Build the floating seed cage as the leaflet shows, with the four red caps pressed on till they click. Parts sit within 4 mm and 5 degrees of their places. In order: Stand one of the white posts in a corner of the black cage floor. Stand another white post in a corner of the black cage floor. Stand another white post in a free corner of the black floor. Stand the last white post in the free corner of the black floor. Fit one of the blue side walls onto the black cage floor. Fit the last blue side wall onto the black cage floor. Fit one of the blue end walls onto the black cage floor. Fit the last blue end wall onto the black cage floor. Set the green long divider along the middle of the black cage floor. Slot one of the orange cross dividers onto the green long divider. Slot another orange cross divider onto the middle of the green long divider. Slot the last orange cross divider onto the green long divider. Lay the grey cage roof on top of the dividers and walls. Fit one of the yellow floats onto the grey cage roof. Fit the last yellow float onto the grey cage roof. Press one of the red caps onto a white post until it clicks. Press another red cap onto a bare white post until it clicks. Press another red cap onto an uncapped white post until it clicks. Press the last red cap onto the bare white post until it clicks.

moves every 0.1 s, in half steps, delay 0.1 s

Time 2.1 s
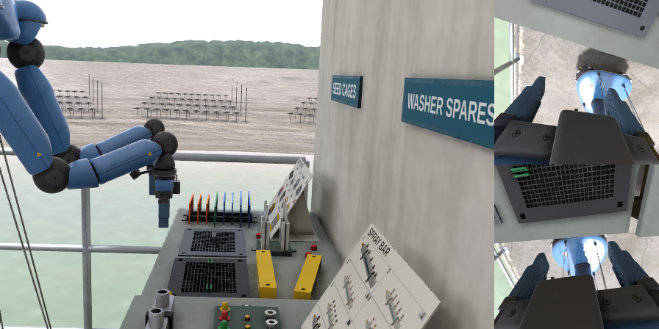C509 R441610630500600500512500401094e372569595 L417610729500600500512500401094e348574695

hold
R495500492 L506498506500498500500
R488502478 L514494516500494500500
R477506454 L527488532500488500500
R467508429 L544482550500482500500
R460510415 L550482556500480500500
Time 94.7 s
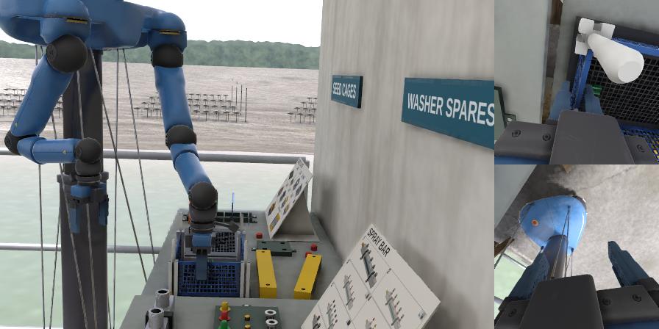C509 R386616630500600500445500416094e319558674 L472639600500600500495500600022e448552671

L500468500
L499456502
L500448504
L503442521500498500500
L508442543500494500500
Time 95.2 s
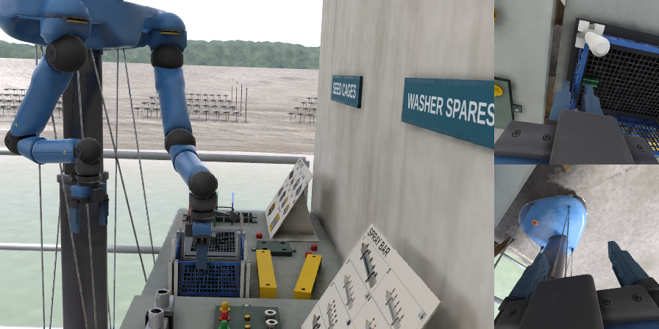C509 R386616630500600500445500416094e319558674 L472630600500600500495500600022e447556675

L514454571502488501500
L516470593502486501500
L519482604500484500500
L520488606500482500500
L520494606502482501500
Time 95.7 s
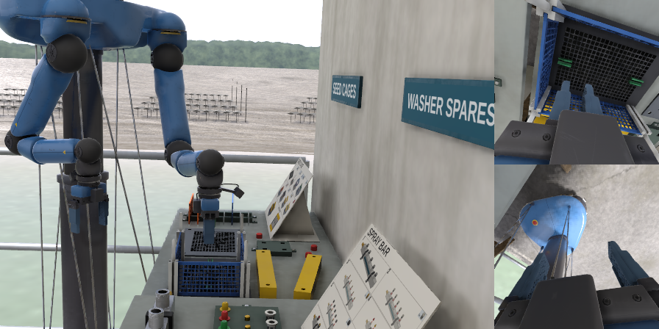C509 R386616630500600500445500416094e319558674 L476619620501600499484501599022e444569694

L520498606502482501500
L520500606502480501500
L520502606503480499500
L522502607503482499500
L522502607502480501500
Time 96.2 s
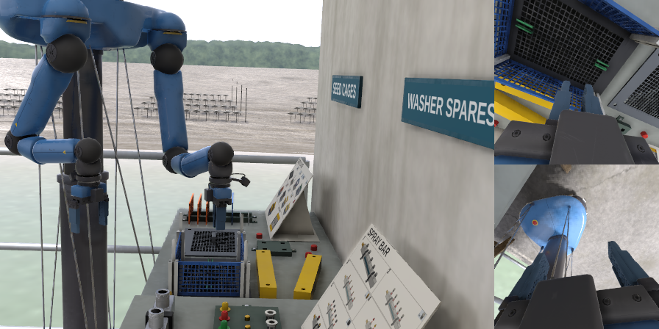C509 R386616630500600500445500416094e319558674 L482618649500600499467501594022e439577714

L521502604500480500500
L521502604501480498500
L521502604503480499500
L523502605502478501500
L523504605502478501500
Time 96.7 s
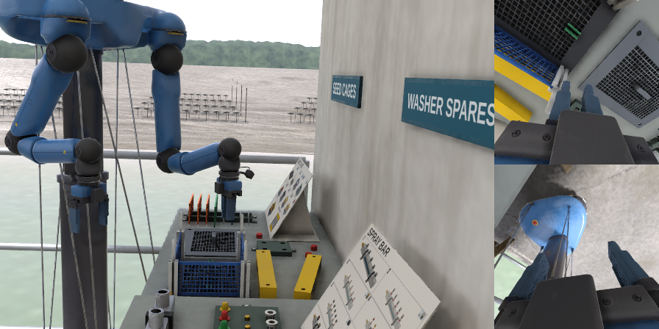C509 R386616630500600500445500416094e319558674 L488618678500600500450500586022e430579730

L523504605501480498500
L524504603501480498500
L524504603502478501500
L524504603502478501500
L525504606503478499500
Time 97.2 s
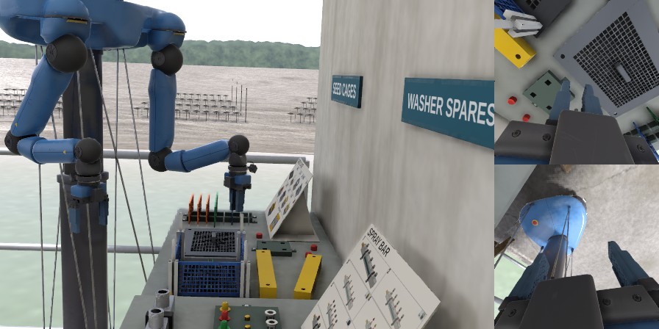C509 R386616630500600500445500416094e319558674 L495619707500600499433500574022e422579734

L525504606503478499500
L526506604501478498500
L526506604501478498500
L526504604503476499500
L528504605502476501500
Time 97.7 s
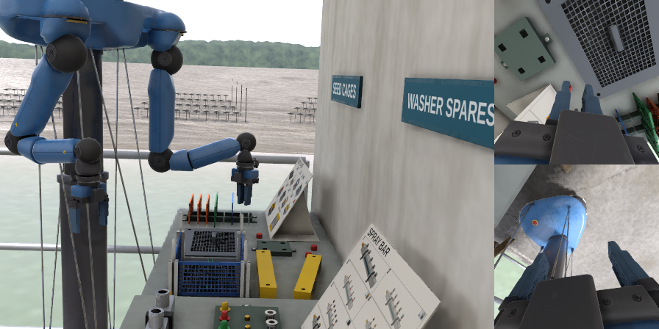C509 R386616630500600500445500416094e319558674 L501620736500600499419501559022e424579732

L528504605502478501500
L528504605503478499500
L528504605501478498500
L526504607501478498500
L526504607502478501500
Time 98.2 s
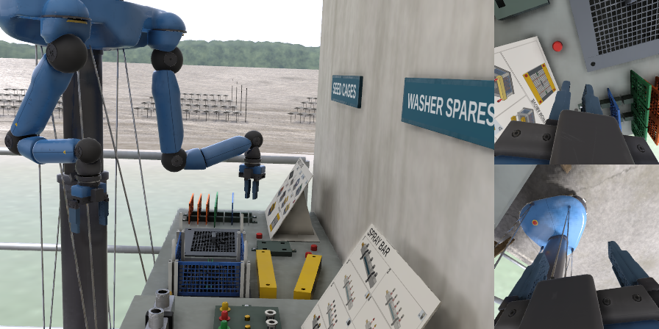C509 R386616630500600500445500416094e319558674 L508621764500600499408500540022e436579736

L528504605502478501500
L528504605503478499500
L525504606503476499500
L525504606500476500500
L526504604500478500500
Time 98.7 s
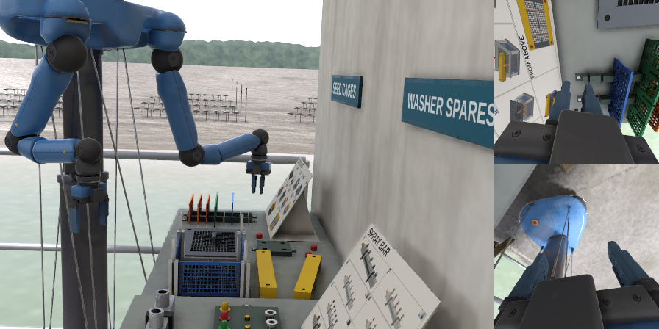C509 R386616630500600500445500416094e319558674 L515622793500600500402500519022e450575748

L525502602503478499500
L521502589503480499500
L516502572501486498500
L510500544501492498500
L505498522502494501500
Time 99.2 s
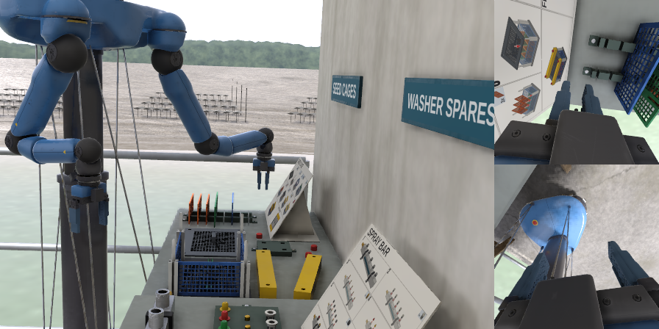C509 R386616631500600500445500416094e319558674 L521623818500600499400500501022e463566765

hold
L502500501
hold
hold
B499500500
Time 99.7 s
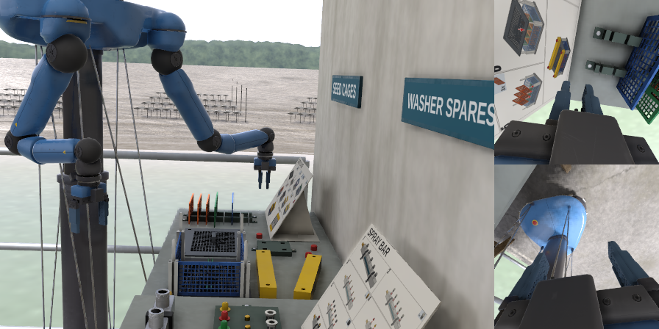C509 R386616630500600500445500416094e319558674 L522623821499600500400499498022e464564767

B494496500
B485489500
B474482499
B466477499
L487490499499500497500 B461474499
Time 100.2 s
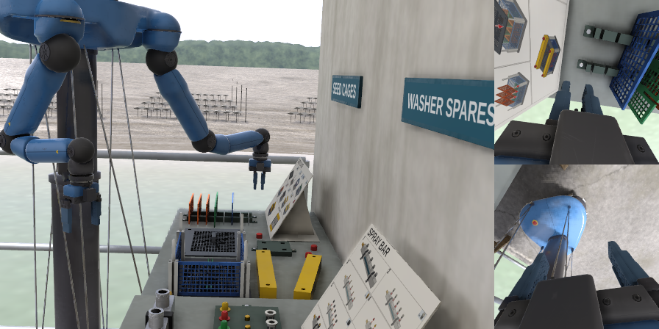C509 R378616630499600500445499417094e312558674 L514624821499600500400499498022e457564766

L490492501 B461474500
B465476500
B472481499
B481487499
B492495500
